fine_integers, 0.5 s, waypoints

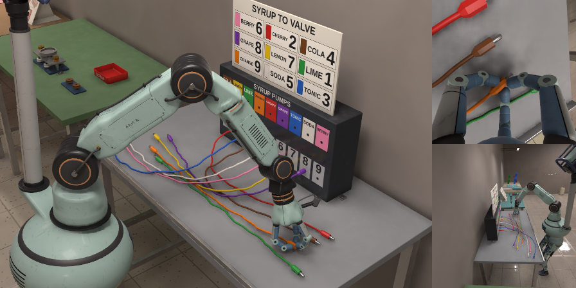R 436 -378 13, 5 -34 -94, -81 -57 16, 13, tips 0 -17 133, 11 7 130, -11 9 132. Base. Camera -477 -1204 1101, 52 68 -52, 79 -61 0
43612,-37767,1287,25415,-12747,2928,1342,0,-1691,13262,1115,718,13033,-1102,857,13185,0,0,0

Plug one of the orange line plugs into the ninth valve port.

43627,-37754,892,25406,-12750,2953,997,0,-1642,13212,1115,719,12984,-1052,807,13136,2,-6,-1
